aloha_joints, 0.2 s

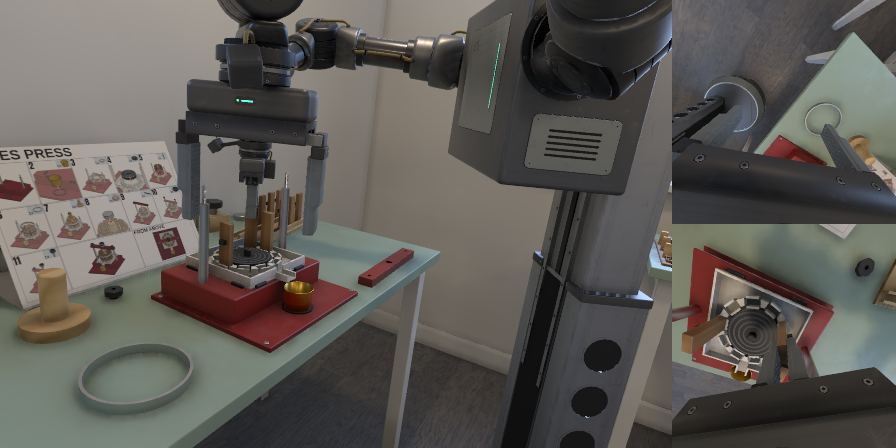R joints 96 16 -113 93 -68 5 -21, 535 -141 920, 0 0 -100, 12 -99 0, 11. L joints 128 52 -128 124 -72 15 -120, 430 371 1056, 0 0 -100, 99 -11 0, 110. Torso joints 776. Base. Camera 339 797 1174, 1 -96 -27, -100 -4 9
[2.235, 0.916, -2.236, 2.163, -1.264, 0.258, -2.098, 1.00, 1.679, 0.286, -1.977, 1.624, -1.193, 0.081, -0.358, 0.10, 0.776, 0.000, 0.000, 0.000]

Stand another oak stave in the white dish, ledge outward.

[2.235, 0.916, -2.236, 2.164, -1.264, 0.258, -2.098, 1.00, 1.667, 0.284, -1.981, 1.618, -1.186, 0.070, -0.362, 0.00, 0.776, 0.000, 0.000, 0.000]
